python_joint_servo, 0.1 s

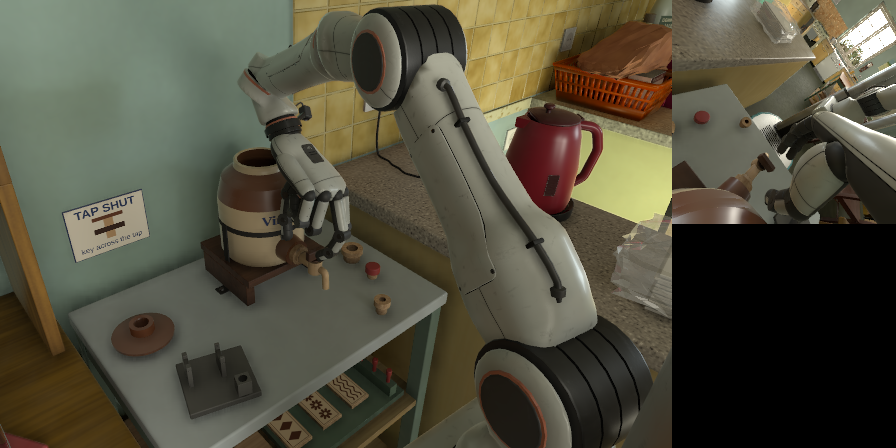R joints 7 44 70 -50 127 104, 598 -88 175, -2 23 -97, -94 -33 -6, 66, tips 21 22 177, 34 109 178, 9 109 178, -14 57 92, -31 57 81. Torso joints 513. Base. Camera -72 364 699, 68 -52 -52, -59 -80 4
arm.servo_j([0.130, 0.764, 1.221, -0.869, 2.212, 1.822])
arm.gripper.move(0.066)
arm.move_thumb(0.021, 0.022, 0.177)
arm.move_index(0.034, 0.109, 0.178)
arm.move_middle(0.009, 0.109, 0.178)
arm.move_ring(-0.014, 0.057, 0.092)
arm.move_little(-0.031, 0.057, 0.081)
torso.move(0.513)
base.move(0.000, 0.000, 0.000)

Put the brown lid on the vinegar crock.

arm.servo_j([0.134, 0.672, 1.289, -0.772, 2.115, 1.627])
arm.gripper.move(0.065)
arm.move_thumb(0.021, 0.023, 0.177)
arm.move_middle(0.009, 0.110, 0.178)
arm.move_ring(-0.014, 0.057, 0.093)
arm.move_little(-0.030, 0.057, 0.083)
